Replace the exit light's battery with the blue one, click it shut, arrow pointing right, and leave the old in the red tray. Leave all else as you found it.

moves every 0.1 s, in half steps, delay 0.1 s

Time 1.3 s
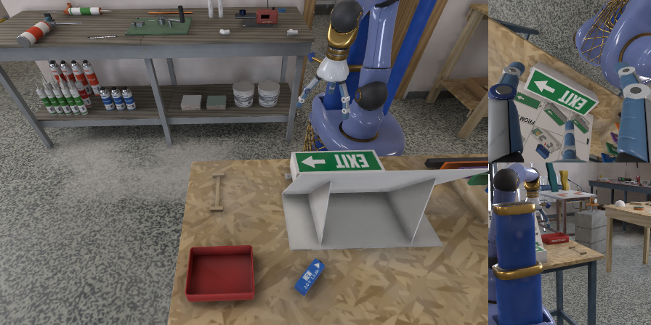C545 R558617432500600499600500507142t500418647i571541647m429541647e608555497

hold
B500499500
B499496500
B499491500
B498487500
B498483500
B497479500
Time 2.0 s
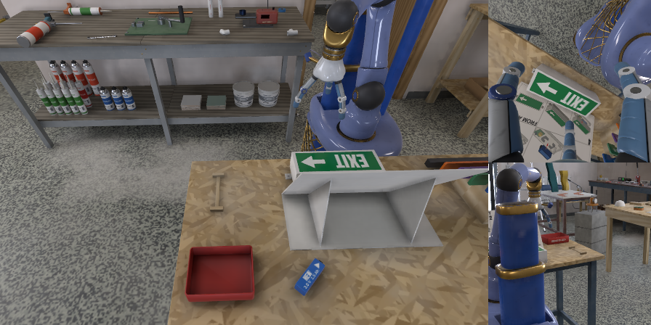C545 R555617432500600499600501507142t500418647i571541647m429541647e604555497

B497474500
B496470500
B496467501
B495464501
B495460500
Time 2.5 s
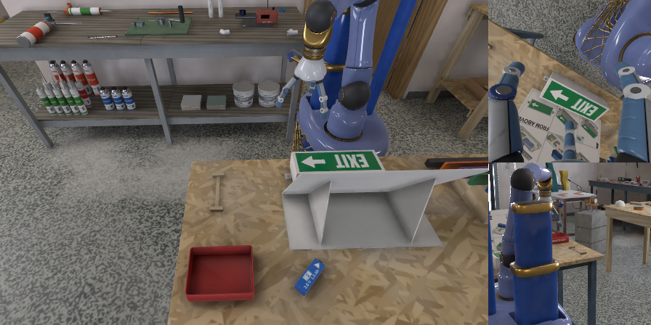C545 R541617433500600499600501507142t500418647i571541647m429541647e590555498

B494457500
B494454500
B494452500
B494450500
B493448501
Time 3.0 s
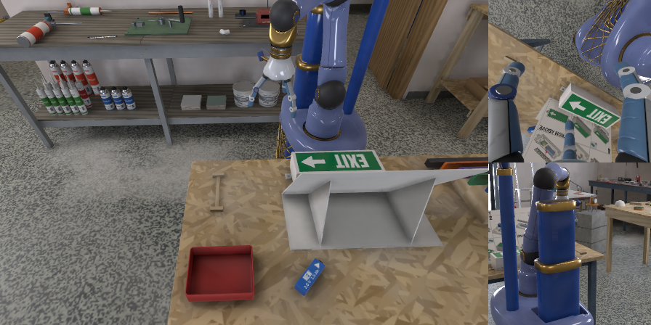C545 R517617434500600499600501507142t500418647i571541647m429541647e566555499

B493447501
B493446500
B493445500
B493444500
B493444500
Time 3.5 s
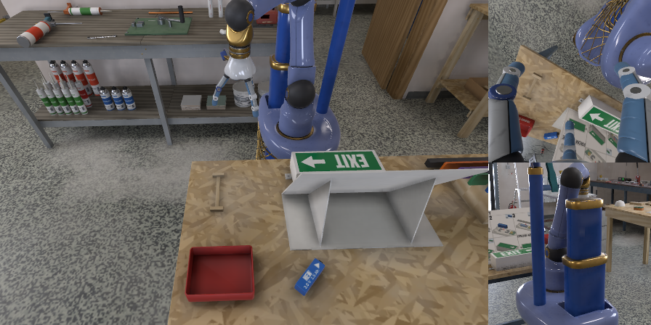C545 R489617436500600499600501507142t500418647i571541647m429541647e538555501

B492444501
B492445501
B493446500
B494447500
B494449500
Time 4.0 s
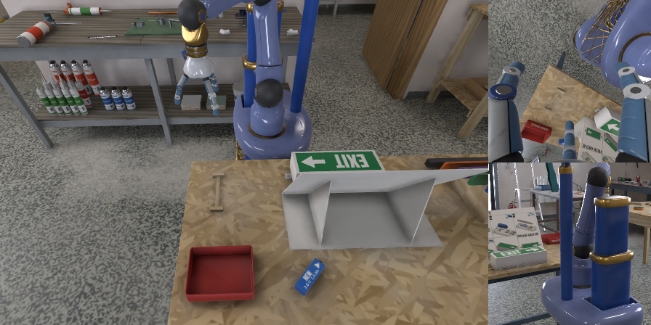C545 R459617437500600499600500507142t500418647i571541647m429541647e508555502

B493451500
B493453501
B494456501
B495459500
B495462500
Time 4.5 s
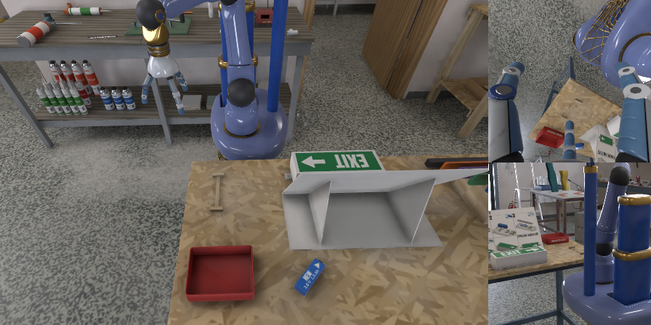C545 R433617439500600499600500508142t500418647i571541647m429541647e482555504

B496465500
B496469500
B496472500
B497476500
B498481500
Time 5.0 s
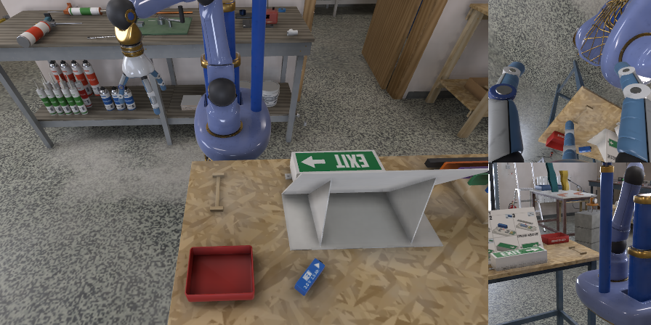C545 R415617439500600499600500508142t500418647i571541647m429541647e463555504

B498485500
B498489500
B499494500
hold
hold
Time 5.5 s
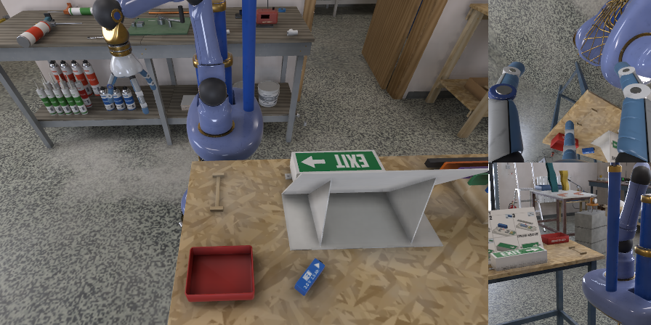C545 R407617440500600499600500508142t500418647i571541647m429541647e456555505

hold
hold
hold
Re500492500
R500502500e500484500
Re500478500
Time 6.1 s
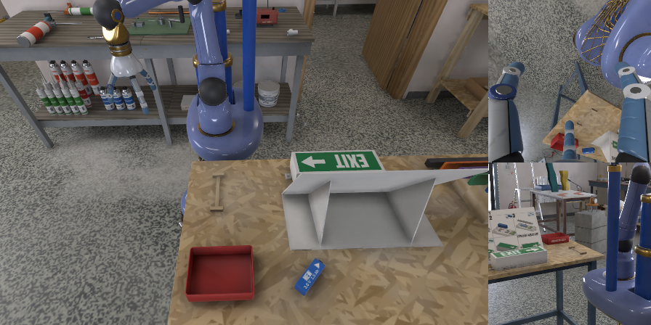C545 R407617440500600499600500508142t500418647i571541647m429541647e456555505

Re500474500
Re500468500
Re499462498
Re498458496
Re500458496
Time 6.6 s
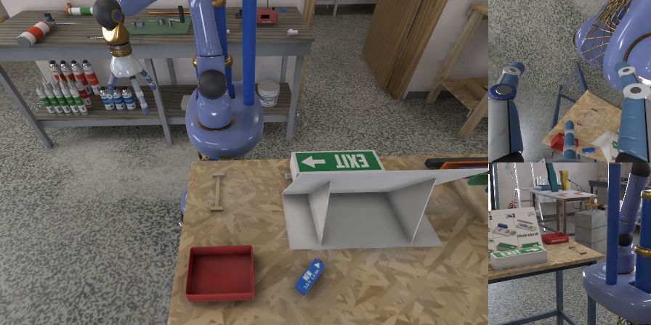C545 R407617440500600499600500508142t500418647i571541647m429541647e456547504

Re499458494
Re499458494
Re500456491
R501498502e500458491
Re500462491
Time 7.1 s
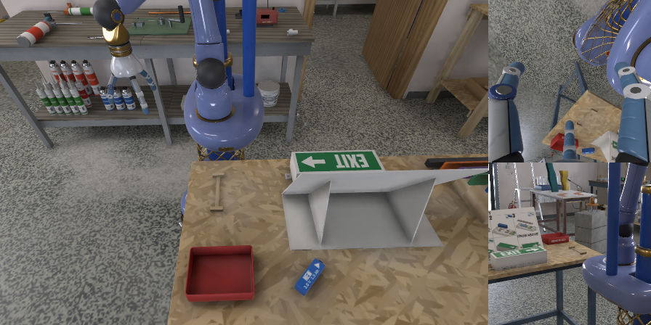C545 R407617440500600499600500508142t500418647i571541647m429541647e456535502

Re500468491
Re499474492
R500498500e499480494
Re500488496
hold
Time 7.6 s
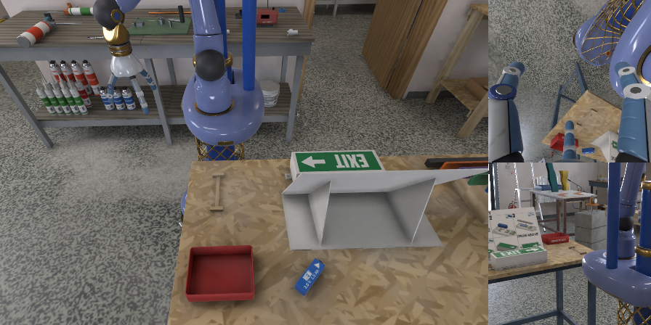C545 R407617440500600499600500508142t500418647i571541647m429541647e456527499

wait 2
Rt500498499i502501499m498501499
Rt500491495i508505495m492505495
Rt500482488i517510489m483510489
Rt500477484i521512485m479512485
Rt500481485i517510486m483510486
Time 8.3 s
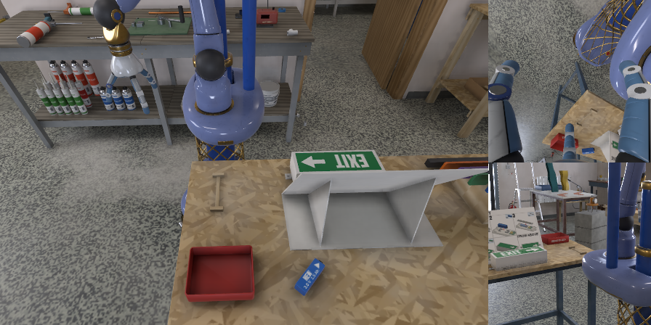C545 R407617440500600499600500508142t500409641i579545642m422545642e456527499

Rt500490491
hold
hold
hold
R517500494500506500500t500506505i494497504m506497504
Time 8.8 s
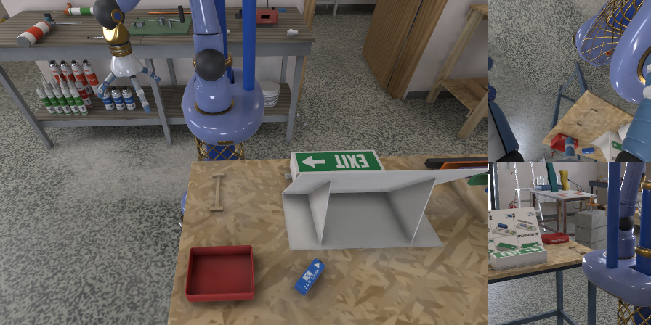C545 R407617440500600499600500508142t500391627i595555629m405555629e456527499

R537504490500512500500t500511509i489494508m511494508
R561506485500516500500t500511509i489493508m511493508
R579508481500522500500t500512509i490494508m510494508
R593510477500526500500t500512508i495497504m505497504
R600512474499528498500t500504503i495497504m504497504
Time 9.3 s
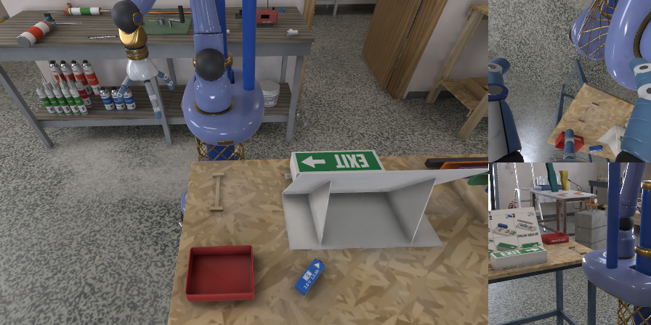C545 R422618436499600499600501493142t500406639i582547639m418547639e457527503

R603512475501530497500t500503502i495497503m505497503
R605510474501530497500t500502501i496498503m504497503
R605510474499530498500t500499499i499500500m502499501
R605512474499530498500t500504502i493496504m508496504
R605512474498530496500t500500501i499499501m501500501
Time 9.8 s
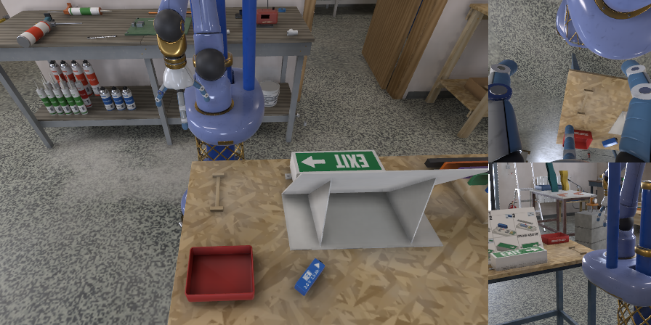C545 R449621429498600500594502466142t500410642i577545642m423544642e459527504

R605512474500530496500t500502501i497498502m503498502
R605510474500530496500t500508503i490494504m511494504
R604510472499530498500t500501500i501501499m498501499
R604512472499530498500
R605512474498530496500t500496499m493504497
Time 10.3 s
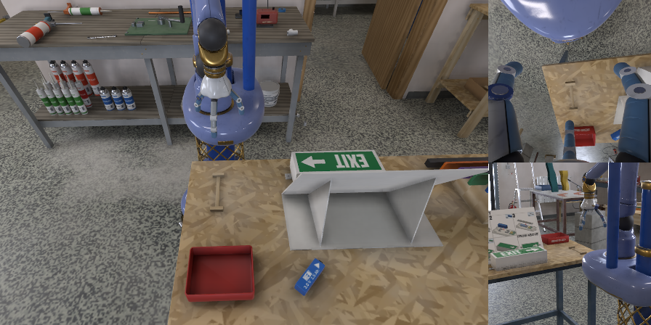C545 R477624422498600500581502441142t500415644i571541645m429541646e462525494

R605512474498530496500
R604512472499530498500t500499500
R604512472501528497500i501500500
R605512474499528498500
R605512474498530496500
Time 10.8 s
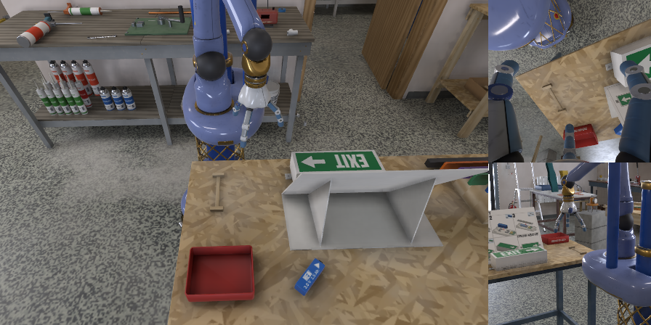C545 R504628415498600500562501421142t500412643i576544643m424544644e468525477

R605512474498530496500
R606512472499530498500
R606512472499530498500
R604512472499530498500
R605512474499530498500
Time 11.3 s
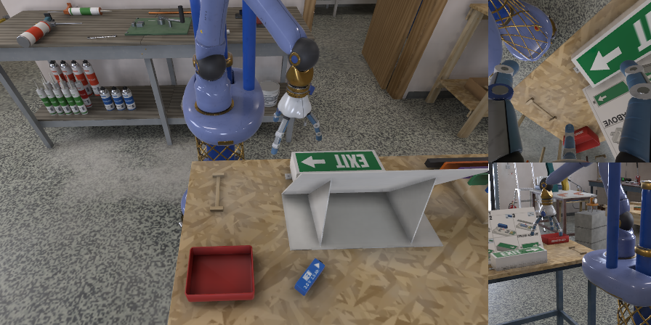C545 R532631408499600500537501407142t500412643i576544643m424544644e479530458

R605514474497530499500
R604514472497528499500
R598512473497528499500
R588510475499526498500
R569508482498520496500
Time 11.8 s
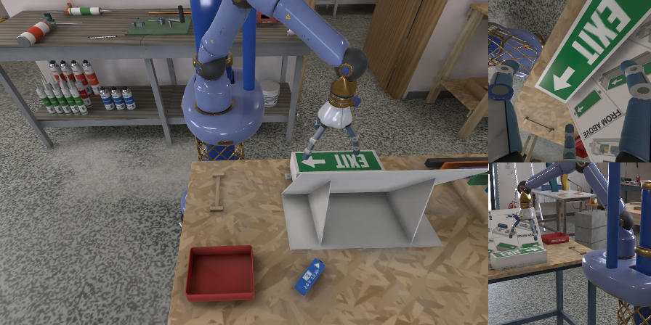C545 R559634401499600500511501401142t500412643i576544643m424544644e497541445

R550506488498514496500
R526504495
R509502496
hold
hold
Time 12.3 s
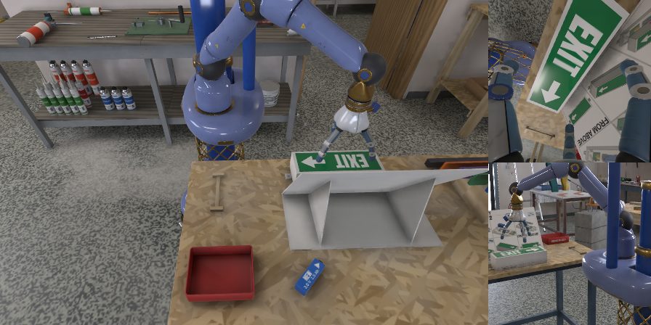C545 R568635399500600500503500400142t500412643i576544643m424544644e504548442

hold
R502508499
R505520498
R508538499498500501500
R510548498
R508554499
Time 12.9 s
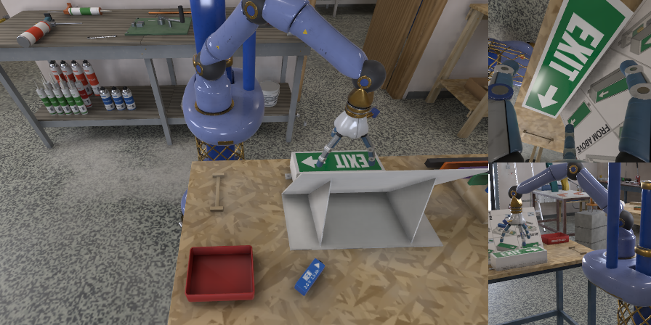C545 R569641398500600500503500400142t500412643i576544643m424544644e506549441

R505554498500500500500
R502552499
R500544500
R498538501
R498532501
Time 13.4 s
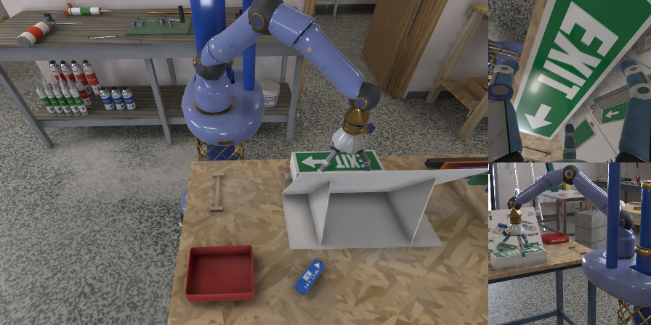C545 R570654398500600500503500400142t500412643i576544643m424544644e510555438

R500524500
R500516500
hold
hold
R500500500
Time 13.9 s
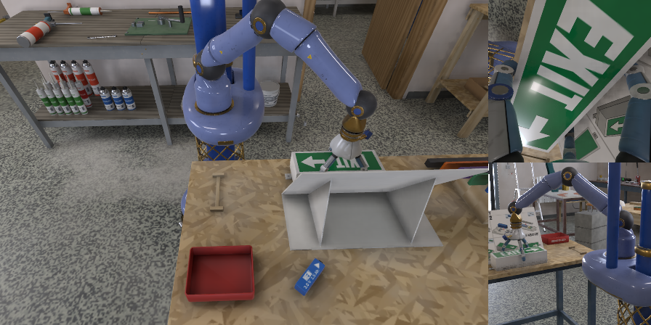C545 R570659398500600500503500400142t500412643i576544643m424544644e511557437

hold
Rt500504502i498499501m502499501
Rt500510503i494496503m507496503
Rt500511503i491495503m510494503
Rt500498499i492496502
R499500498t500494498i491495501m509495501
Rm505497500
Ri495497500m504498500
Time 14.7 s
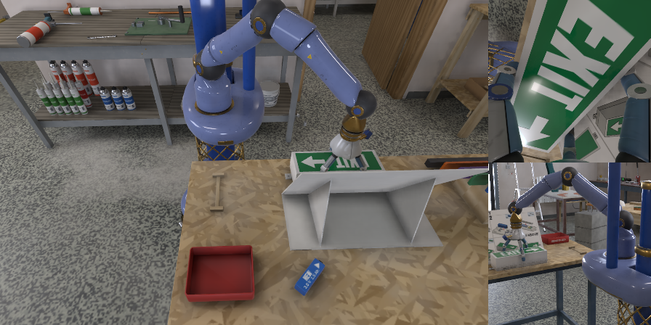C545 R570659398500600500503500400141t500415644i566538646m435537647e511557437

Rt500507503i499499500m501500500
Rt500513505i493496502m507496502
Rt500518506i486492503m515491503
Rt500519505i481489502m519488502
Ri484489502m516488502
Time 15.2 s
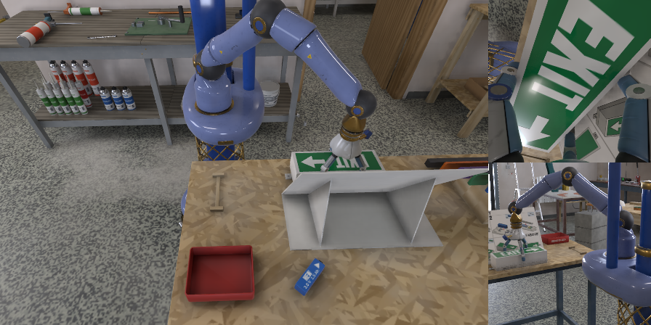C545 R570659398500600500503500400129t500418646i558535647m442536647e511557437

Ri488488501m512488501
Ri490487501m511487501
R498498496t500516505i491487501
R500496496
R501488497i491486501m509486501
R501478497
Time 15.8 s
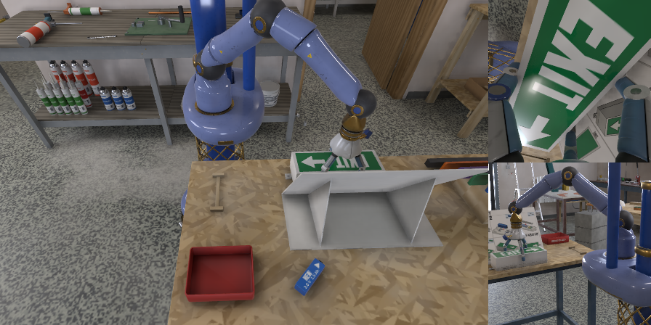C545 R570659398500600499503499400124t500418645i554535648m446535648e511557437

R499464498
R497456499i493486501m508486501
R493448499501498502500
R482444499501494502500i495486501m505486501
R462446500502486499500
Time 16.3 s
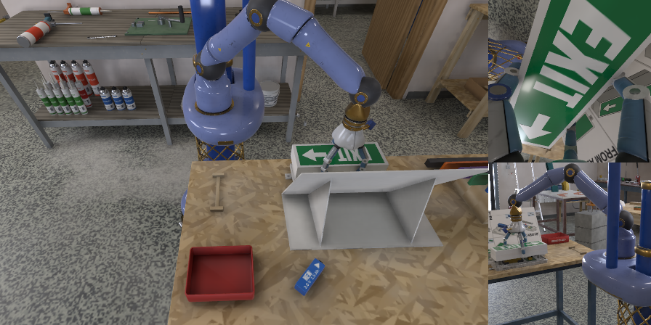C545 R569648398499600499504499400121t500419646i552534648m448534648e509553439

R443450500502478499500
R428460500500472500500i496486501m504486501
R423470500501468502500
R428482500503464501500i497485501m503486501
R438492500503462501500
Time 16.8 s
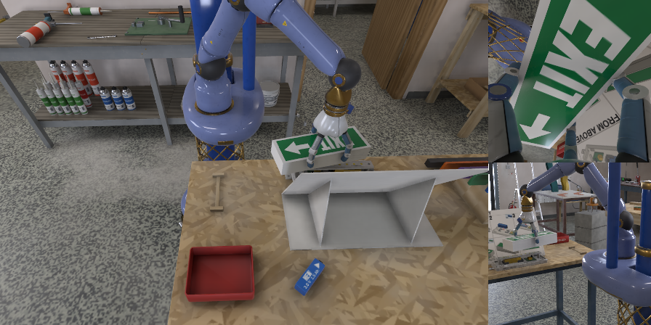C545 R552638398500600499528499404122t500419646i553534648m447534648e496542443

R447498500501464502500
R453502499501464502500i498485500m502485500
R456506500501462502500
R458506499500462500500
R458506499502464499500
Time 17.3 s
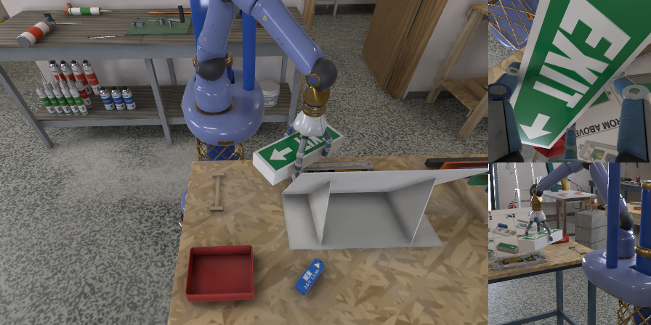C545 R539638398500600499559499420122t500418646i553534648m447534648e487538445

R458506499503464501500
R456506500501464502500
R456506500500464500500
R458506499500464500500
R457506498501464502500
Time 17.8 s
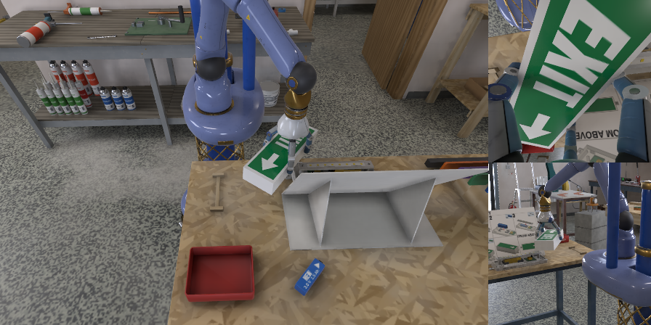C545 R528640398500600499583499444122t500418646i553534648m447534648e480535447

R458506499501462502500
R456506500500462500500
R456504500500464500500
R458506499500464500500
R458508499501464502500
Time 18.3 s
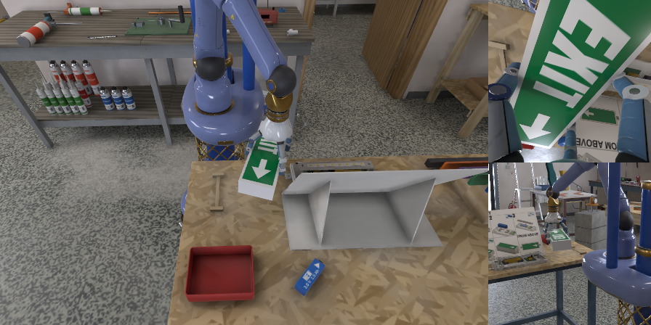C545 R516642397500600499597500476122t500418646i553534648m447534648e474533448

R461510500501466502500
R469520499500474500500
R476532500500480500500
R485546500501488502500
R494554501
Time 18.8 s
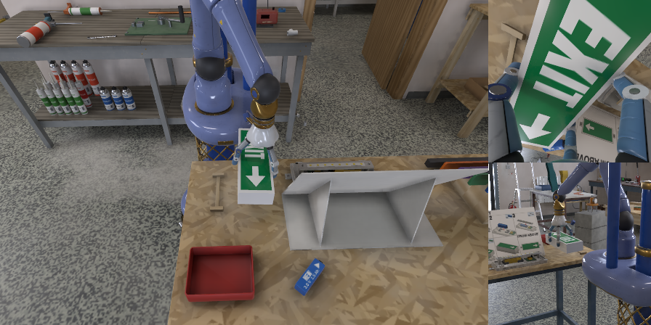C545 R507649397500600499600500502122t500418646i553534648m447534648e470533447

R498554501
R498546501
R498534501
R500522500
R500514500
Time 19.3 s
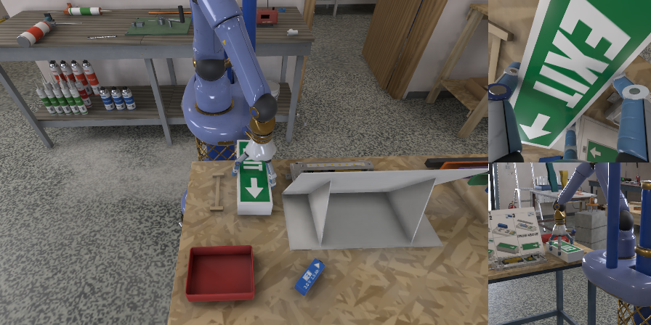C545 R507661397499600499600501503122t500418646i553534648m447534648e472538439

hold
R500504500
R500504500
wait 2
Rt500509503i498495501m502495501
R500502500t500501500i500500501m500500501
Rt500499500i501500500m499500500
Rt500499500i502500500m498500500
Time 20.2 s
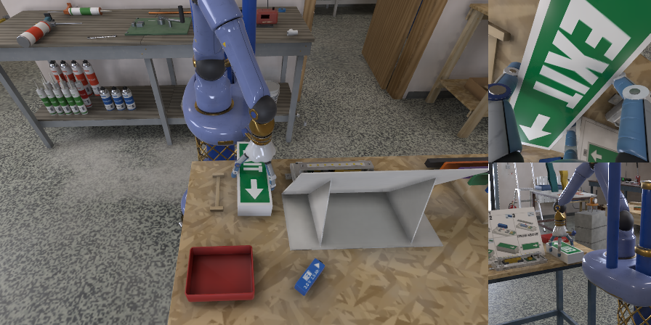C545 R507662397500600499600500502124t500418645i553535648m447536648e473539438

R500500500500498500500t500499500i502500500m498500500
Rt500499500i503500500m497500500
Rt500498500i514505499m486505499
R500498500t500496498i521508495m480508496
R500490500t500491495
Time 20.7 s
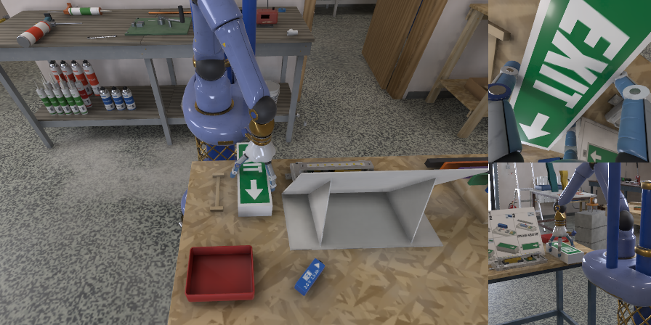C545 R507662397500600499600500503134t500414644i559537649m441537648e472539438

R500478500t500496497m491503496
R500460500t500501500
R500448500t500505502
R501440502
R500438500t500502501
